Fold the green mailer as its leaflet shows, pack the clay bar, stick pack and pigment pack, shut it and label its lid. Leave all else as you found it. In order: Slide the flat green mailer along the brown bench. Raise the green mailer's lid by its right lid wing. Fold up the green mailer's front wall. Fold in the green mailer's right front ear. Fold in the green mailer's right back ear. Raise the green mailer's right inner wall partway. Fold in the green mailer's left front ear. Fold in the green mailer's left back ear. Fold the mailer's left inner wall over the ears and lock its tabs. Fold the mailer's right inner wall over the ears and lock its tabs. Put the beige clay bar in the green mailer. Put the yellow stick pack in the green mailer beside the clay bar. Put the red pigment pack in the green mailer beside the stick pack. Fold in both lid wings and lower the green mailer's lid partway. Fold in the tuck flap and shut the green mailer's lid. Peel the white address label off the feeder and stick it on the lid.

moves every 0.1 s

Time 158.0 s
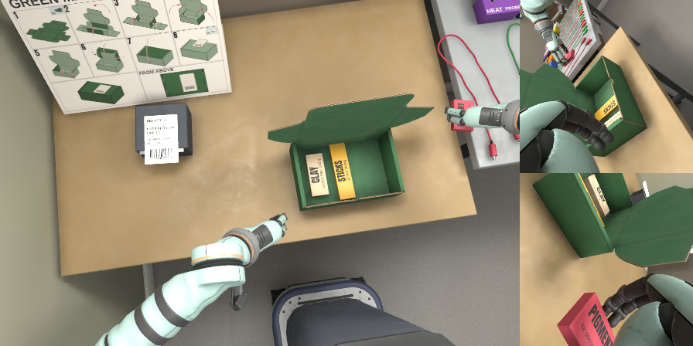C579 R612719326508590542401505509039t513513604i517565605m503565605e658690242 L501704261485598515412494452046t512490604i518432605m504431605e436670194

R497497477500497500500
R492495454500495500500
R483495453500494500500
R472496463500494500500
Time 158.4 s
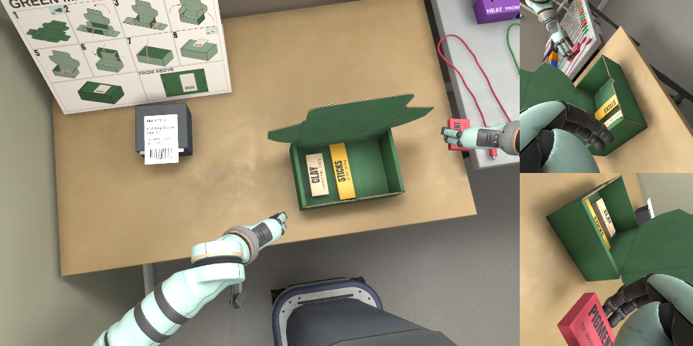C579 R608718312506590543400506503039t512513604i517565605m503565605e664692235 L501704261485598515412494452046t512490604i518432605m504431605e435670193

R460498475499494501500
R452500483499494501500
R448500487500494500500e473509513
R448499489500494500500e468508514
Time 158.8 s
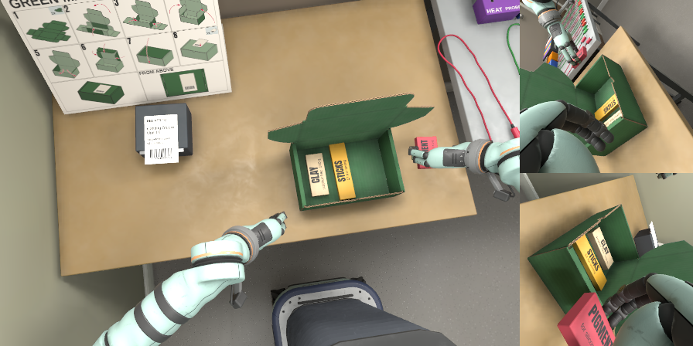C579 R588719304503590543400506494039t512513604i517565605m503565605e657696238 L501705261485598515412494452046t512490604i518432605m504431605e436670194

R448500491500494501500e466506515
R451503494500494501500e465504514
R461510497500495500500e469506509
R473517499500497500500t499514498i501491499
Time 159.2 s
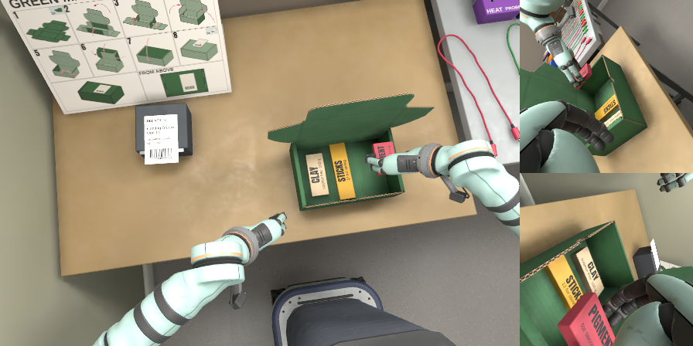C579 R566721301499591542401506485039t512513604i517565605m503565605e643698243 L501704261485598515412494452046t512490604i518432605m504431605e436670194

R486526499500498501500
R497533499
R503533500
R503528499
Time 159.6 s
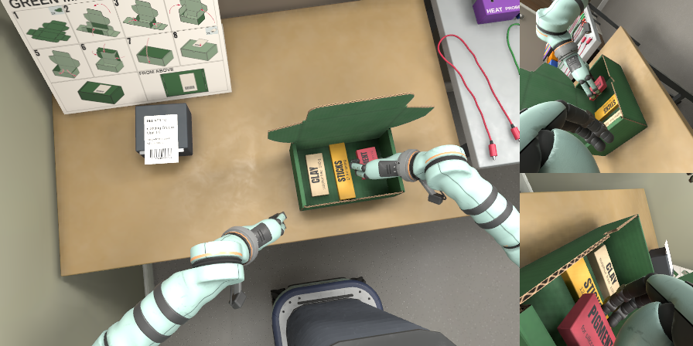C579 R563735302497591542401505484039t511513604i519564606m503565605e638703240 L501704261485598515412494452046t512490604i518432605m504431605e436670194

R502523499t502514498
R501517499
R501509499
hold
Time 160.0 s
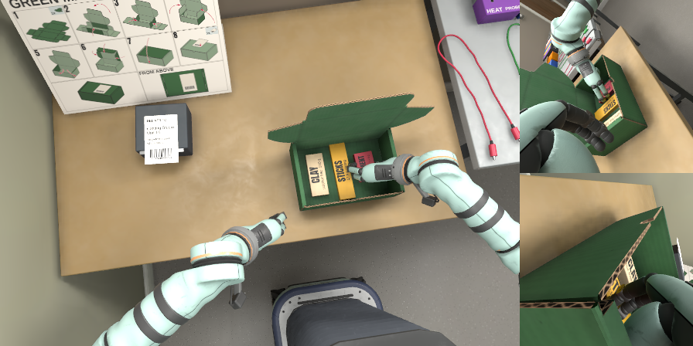C579 R563743302497591542401505484039t511513604i519564606m503565605e637705238 L501704261485598515412494452046t512490604i518432605m504431605e436670194

hold
Rt503514498i499492498
Rt502511499i499494499m500496499
Rt501504500i500498500m500499500
Rt500499500i501501500m500501500
Rt500499500i501501500m500502500
Rt500499500i500502500m500502500
Rt500498500i500503500m500503500
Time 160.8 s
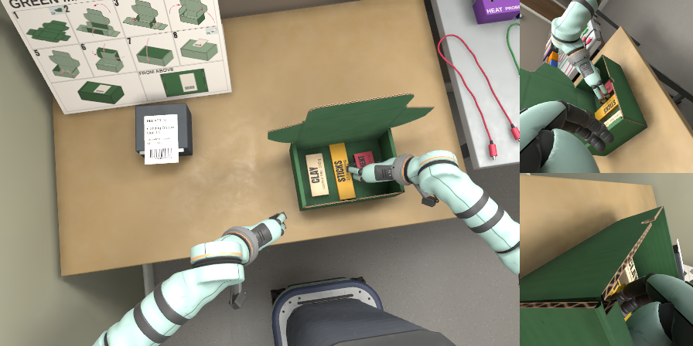C579 R563743301497591542401505484043t511510605i518566605m503567605e637706238 L501704261485598515412494452046t512490604i518432605m504431605e436670194

Rt500495500i500508500m500505500
Rt501495500i500508500
Rt501498500i500508500
Ri500506500
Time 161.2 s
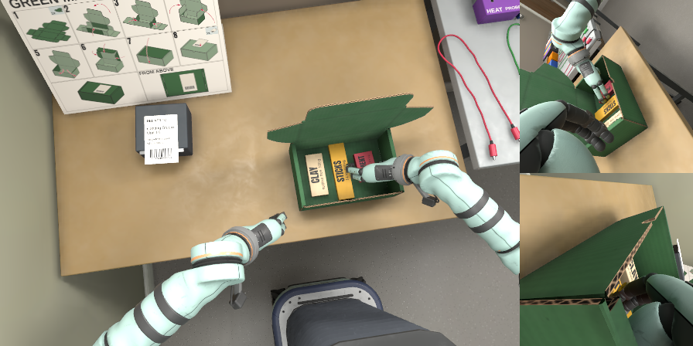C579 R563743301497591542401505484052t512506605i518572605m503571605e637706238 L501704261485598515412494452046t512490604i518432605m504431605e436670194

Rt501501500
hold
hold
R500487499i500502500
R500473499
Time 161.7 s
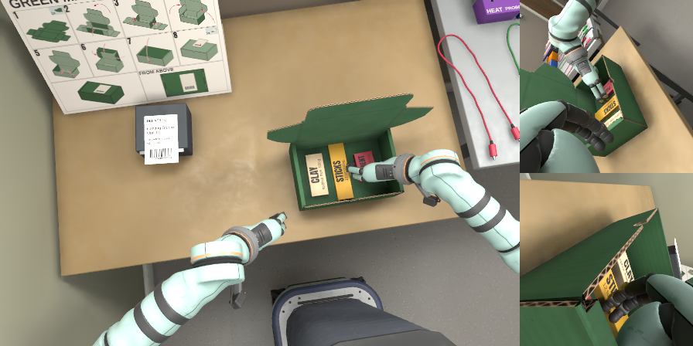C579 R563740301497591542401505484053t512507605i518575605m503571605e638705238 L501704261485598515412494452046t512490604i518432605m504431605e436670194

R501463498i500498500
R502457498i500497500e504487512
R509456499497501499500
R518458500494501499500
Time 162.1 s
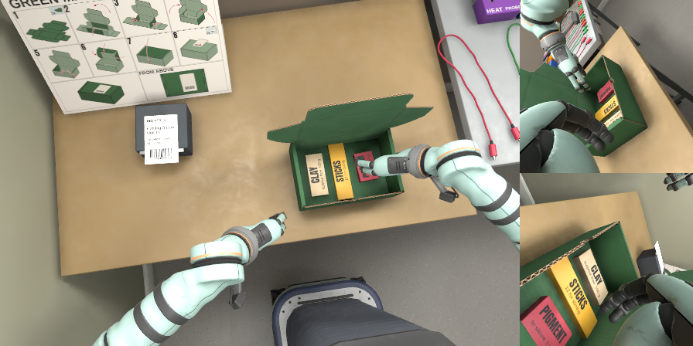C579 R565722301499592540401505484052t513507605i518572605m503571605e641699243 L501704261485598515412494452046t512490604i518432605m504431605e436670194

R528462503491500499500
R534466505489500499500
R534467509489500499500
R530468514491498499500
